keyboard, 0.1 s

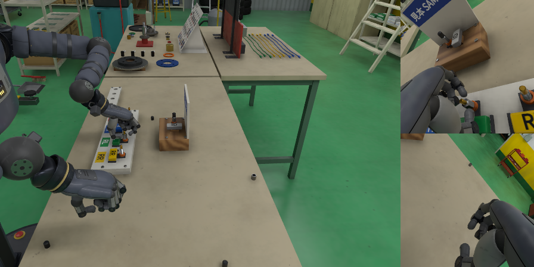R -196 497 474, 6 100 2, 87 -6 48, 15, tips 17 26 106, 17 68 108, 7 44 74, -10 40 66, -21 39 59. L -246 581 902, 5 100 2, -89 6 -44, 12, tips 17 -28 106, 18 -66 108, 6 -44 74, -10 -40 66, -21 -39 59. Base. Camera 621, 2 52 85, 100 -3 0

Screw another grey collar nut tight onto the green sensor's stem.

R> x1 L> x7 thumb 0 -2 0 index 0 2 0
